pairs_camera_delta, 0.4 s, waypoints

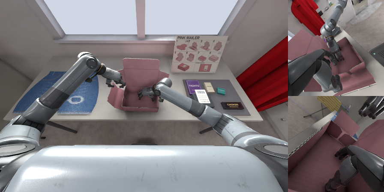R 19 21 753, -1 49 87, -98 -19 10, 88, tips 17 -6 123, 28 99 125, 6 100 125, -17 99 121. L -173 -60 623, -4 53 84, -99 8 -9, 18, tips 17 -22 108, 26 -69 109, 6 -44 74, -13 -40 66. Base. Camera 668, 0 -53 -85

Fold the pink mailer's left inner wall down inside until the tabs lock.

R: position x=+2 y=+10 z=+12 rotation rx=-0.9 ry=+0.3 rz=-0.4 grip=-15 thumb thumb_x=+0 thumb_y=+8 thumb_z=+2 index index_x=+0 index_y=+0 index_z=+0 middle middle_x=+0 middle_y=+2 middle_z=+0 ring ring_x=+0 ring_y=+0 ring_z=+0 | L: position x=-78 y=-8 z=-8 rotation rx=+1.2 ry=+4.8 rz=-8.8 grip=+3 thumb thumb_x=+0 thumb_y=+1 thumb_z=+0 index index_x=+0 index_y=-3 index_z=+0 middle middle_x=+0 middle_y=+0 middle_z=+0 ring ring_x=+0 ring_y=+0 ring_z=+1
